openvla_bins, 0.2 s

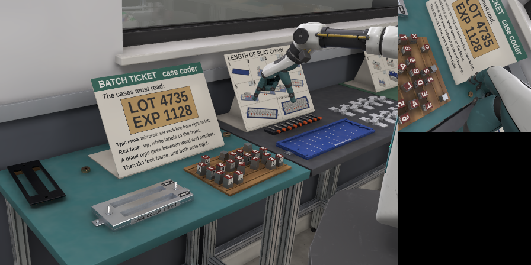R 229 -106 1383, 5 87 49, -97 -7 23, 72, tips 15 -12 123, 15 106 124, 6 44 75, -10 40 66, -21 39 60. Base. Camera 637, 5 -92 -38

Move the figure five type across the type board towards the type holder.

137 146 135 130 112 113 191 128 128 128 128 128 128 128 128 128 128 128 128 128 128 128 128 128 128
